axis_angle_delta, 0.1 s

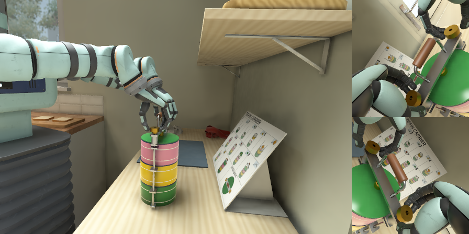R 494 126 1121, 0 -1 -100, 78 62 -1, 26, tips 11 21 103, 20 61 105, 4 58 104. L 453 265 1120, -1 0 -100, -100 4 1, 31, tips 13 -18 104, 20 -61 105, 5 -62 105. Base. Camera 768 -348 1259, -39 90 -19, 91 41 4

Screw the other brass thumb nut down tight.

right position: 0.2 0.0 0.0; rotation: 0.02 0.00 1.00 25.5; gripper: 2.9; thumb: 0.1 -0.2 0.1; index: 0.0 -0.1 0.0; middle: 0.0 0.1 0.0
left position: 0.2 0.0 0.1; rotation: 0.01 -0.01 1.00 25.5; gripper: 3.1; thumb: -0.1 -0.1 0.0; index: 0.0 0.0 0.0; middle: 0.0 0.1 0.0
base: 0.0 0.0 0.0
